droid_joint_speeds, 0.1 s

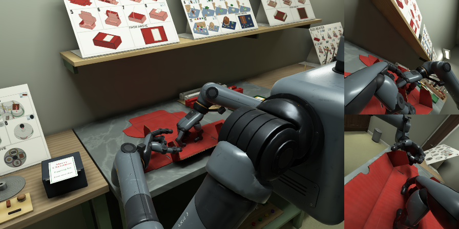R joints 36 21 -33 94 59 -78 -33, 561 2 2, 0 0 -100, 18 98 0, 23, tips 17 19 108, 26 74 109, 6 44 75, -13 40 67. L joints 1 36 -7 108 113 -49 2, 511 111 79, -17 -97 -18, -96 20 -18, 51, tips 19 2 123, 27 -88 125, 6 -44 75, -13 -40 67. Torso joints 635. Base. Camera -172 525 555, 77 -47 -42, -54 -84 -5

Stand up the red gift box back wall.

[0.00, 0.00, 0.00, 0.00, 0.00, 0.00, 0.00, 0.66, 0.000, 0.000, 0.000, 0.000, 0.000, 0.000, 0.000, 0.000, 0.000, 0.000, 0.000, 0.000, 0.15, -0.11, 0.00, -0.20, -0.02, 0.10, 0.03, 0.60, -0.005, -0.013, 0.001, 0.000, 0.000, 0.000, 0.000, 0.000, 0.000, 0.000, 0.000, 0.000, -0.001, 0.000, 0.000, 0.00]
